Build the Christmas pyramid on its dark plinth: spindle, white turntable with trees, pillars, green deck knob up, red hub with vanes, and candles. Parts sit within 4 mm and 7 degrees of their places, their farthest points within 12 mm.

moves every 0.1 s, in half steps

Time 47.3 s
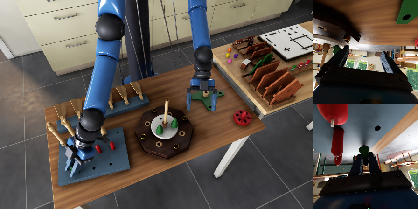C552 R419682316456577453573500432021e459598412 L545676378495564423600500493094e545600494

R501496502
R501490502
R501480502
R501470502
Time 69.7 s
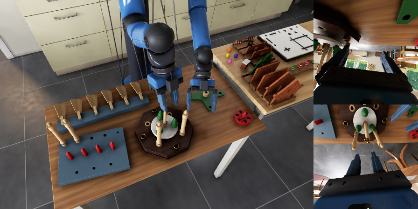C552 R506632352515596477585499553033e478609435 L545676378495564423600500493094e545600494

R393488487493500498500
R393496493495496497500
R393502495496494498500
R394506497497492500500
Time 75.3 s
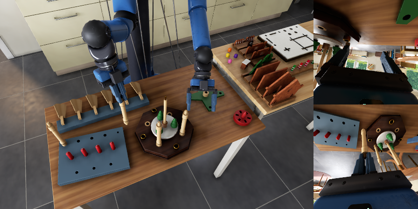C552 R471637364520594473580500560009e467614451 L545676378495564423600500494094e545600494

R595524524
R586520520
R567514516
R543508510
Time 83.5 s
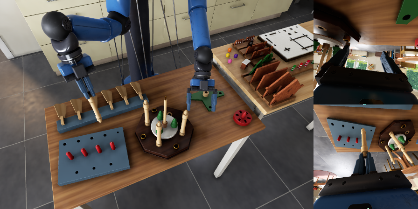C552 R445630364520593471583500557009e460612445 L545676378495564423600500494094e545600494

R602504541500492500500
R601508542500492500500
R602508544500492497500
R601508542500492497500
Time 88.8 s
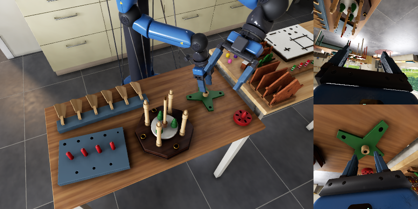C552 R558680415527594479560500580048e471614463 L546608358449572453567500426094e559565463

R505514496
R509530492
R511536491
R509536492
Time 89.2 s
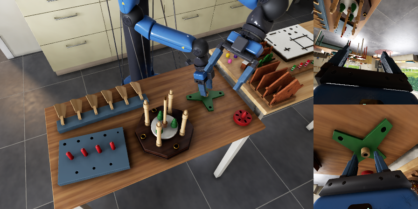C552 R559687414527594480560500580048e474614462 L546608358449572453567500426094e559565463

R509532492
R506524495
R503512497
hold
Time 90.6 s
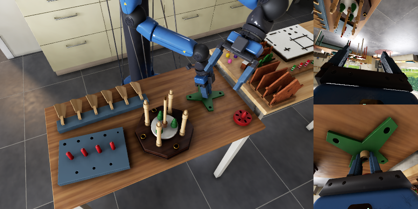C552 R561690413527594480560500580025e476614460 L546608358449572453567500426094e559565463

R495462497499502498500
R489442491499504498500
R473428478499510498500
R460420466497516497500
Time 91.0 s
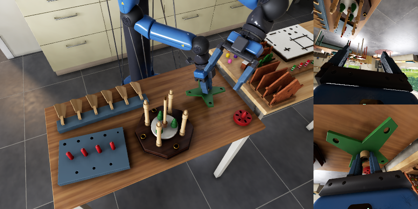C552 R558679410527594478563500577025e472614462 L546608358449572453567500426094e559565463

R452418460497516497500
R449416457499516498500
R447414454497516500500
R450414451498514501500
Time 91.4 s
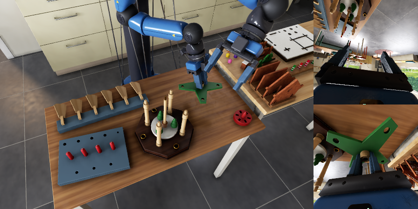C552 R546660401526593473572500569025e468614465 L546608358449572453567500426094e559565463

R448416450501512502500
R448418450501510502500
R448418447500510503500
R447420445500510503500
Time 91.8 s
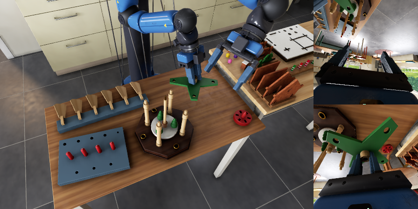C552 R535641390523593472578500563025e471614462 L546608358449572453567500426094e559565463

R445424439501510502500
R444432435501512502500
R441444426501514502500
R440458419501516504500
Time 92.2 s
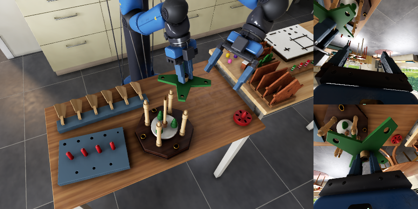C552 R522627376520594471583499556025e476613452 L546608358449572453567500426094e559565463

R445478418501518504500
R453494422501518502500
R466506439500514500500
R477508462498510501500
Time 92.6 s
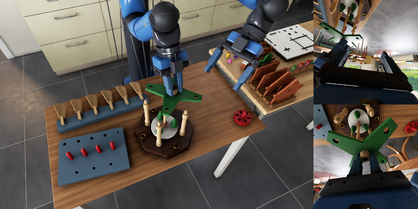C552 R512625359515594470589500545025e478611440 L546608358449572453567500426094e559565463

R489504481
hold
hold
hold
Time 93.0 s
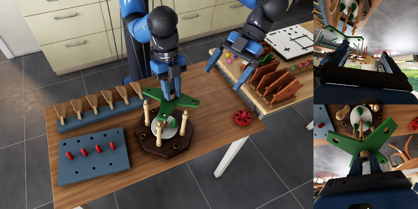C552 R511625357514594469590501543025e478611439 L546608358449572453567500426094e559565463

hold
hold
R491504514
R483506526
R483510526
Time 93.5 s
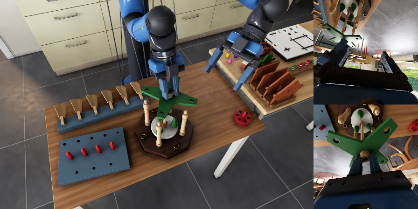C552 R509626359514594469590501543025e477612442 L546609358449572454567500426094e559565463

R486514520
R491518511
R497522503
R500522500
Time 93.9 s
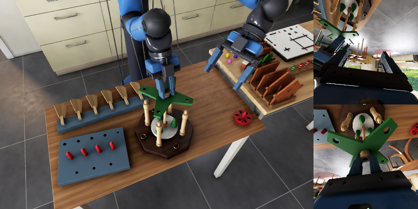C552 R507630362514594469590501543025e475613447 L546608358449572453567500426094e559565463

R500520500
hold
hold
hold
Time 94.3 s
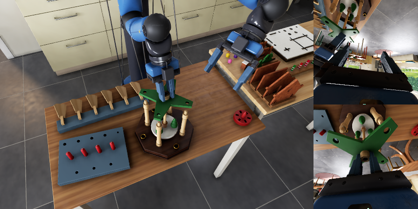C552 R507633362514594469590501543025e475613448 L546608358449572453567500426094e559565463

hold
R500502500
R500504500
R500508500
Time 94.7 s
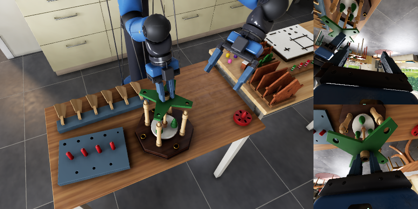C552 R507634362514594469590501543025e475613448 L546608358449572453567500426094e559565463

R500510500
R500508500
hold
hold
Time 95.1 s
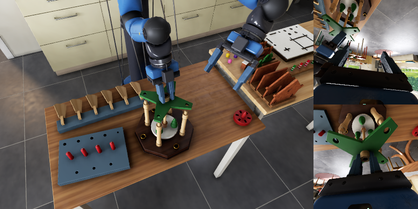C552 R507635362514594469590501543025e475613449 L546608358449572453567500426094e559565463

hold
R501514502
R501528502
R500532503
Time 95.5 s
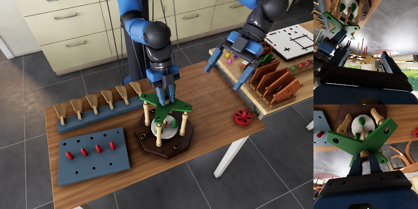C552 R507639362514594469590501543025e474613450 L546608358449572453567500426094e559565463

R500528503
R500526503
R500524500
R498526501
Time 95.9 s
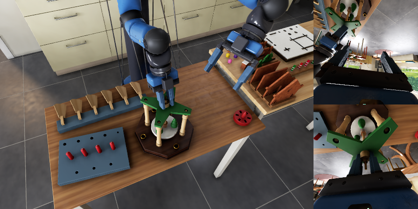C552 R507644362514594469590500543025e474614452 L546608358449572453567500426094e559565463

R498532501
R498534501
R498536501
R498536501
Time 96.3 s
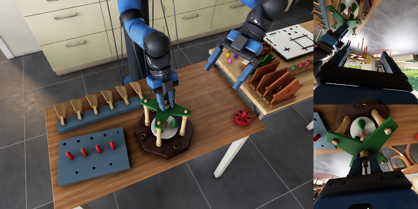C552 R507647362515594469590500544025e473614452 L546608359449572453567499426094e559565463

hold
hold
R498524501
R498514501500500500500
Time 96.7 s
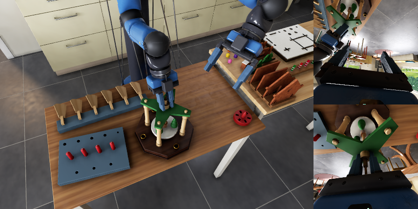C552 R507647362515594468590500544025e473614453 L546608358449572453567500426094e559565463

R500506500
R500498500500500500514
hold
hold
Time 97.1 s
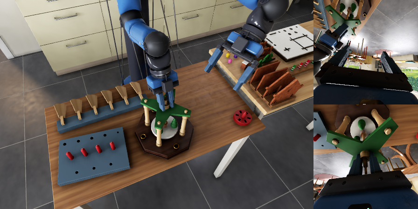C552 R507647362515594469590500544025e473614453 L546608358449572454567500426094e559565463

hold
hold
R500498500
R500496500
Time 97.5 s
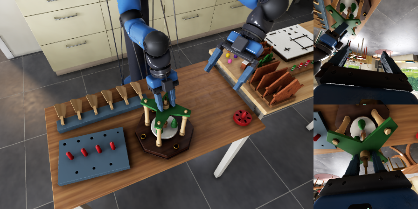C552 R507646362515594469590500544039e473614453 L546608358449572453567500426094e559565463

R495478507
R493460517
R493456532499498498500
R495460546499494498500
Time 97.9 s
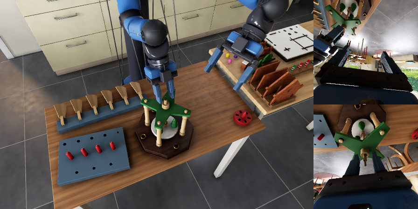C552 R506638367516593468589500545039e472614455 L546608358449572454567500426094e559565463

R504472563499488498500
R520484572497484497500
R548500567495480497500
R573514553493476495500
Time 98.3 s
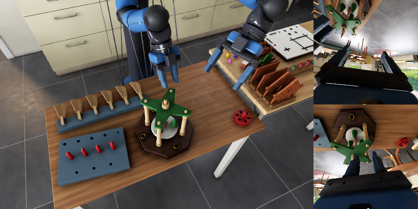C552 R513636382522592467583500556039e469614465 L546608358449572453567500426094e559565463

R590528536492476494500
R598536518491478492500
R602542504492478491500
R600542496492480491500
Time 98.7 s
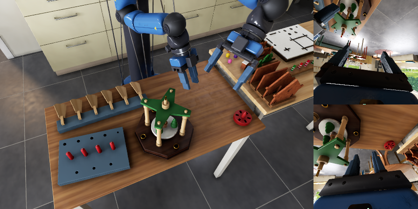C552 R535644385532588466572500569039e467614466 L546608358449572453567500426094e559565463

R600544493492482491500
R598546491492482491500
R598548491492484491500
R597550493493486492500
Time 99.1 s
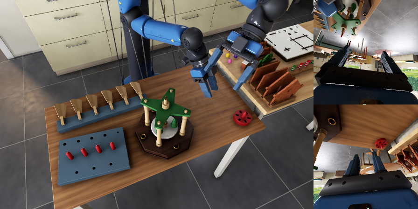C552 R556655384542584466563500578039e473614460 L546608358449572453567500426094e559565463

R594552492495488491500
R594554492494490490500
R591556492493492492500
R588558495493492492500
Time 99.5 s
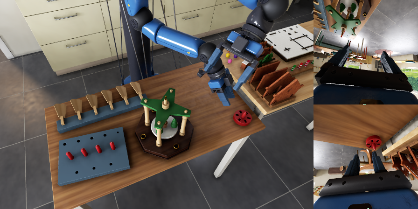C552 R577667382549580466557501582039e483613452 L546608358449572453567500426094e559565463

R581556496495494491500
R570552495496498493500
R553538497498498494500
R536526498
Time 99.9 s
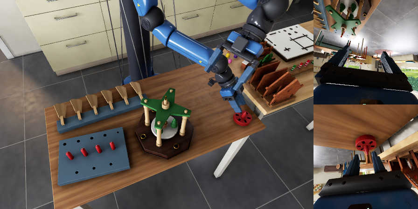C552 R590678382553577465555500584039e495609446 L546608358449572453567500426094e559565463

R517512498499500498500
R504502499
hold
R499500498
